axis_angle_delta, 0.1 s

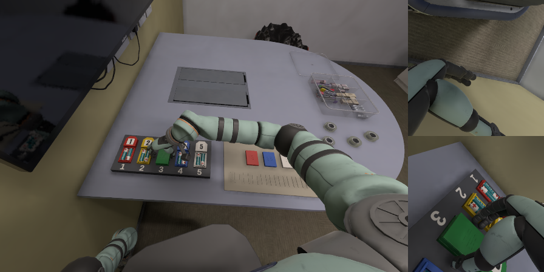R 463 14 788, 1 3 -100, 35 94 3, 54, tips 13 6 104, 17 72 105, 3 73 105. L 109 305 468, -79 60 -5, 8 19 98, 81, tips 13 10 103, 18 -89 104, 3 -90 105. Base. Head -17 46. Camera 151 -24 1326, 54 -21 -81, -29 -96 5

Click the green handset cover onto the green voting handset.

right position: -0.2 -0.3 1.1; rotation: -0.95 0.32 0.00 2.0; gripper: 5.5; thumb: 0.0 -0.1 0.1; index: 0.0 0.0 0.0; middle: 0.0 0.0 0.0
left position: 0.0 0.0 0.0
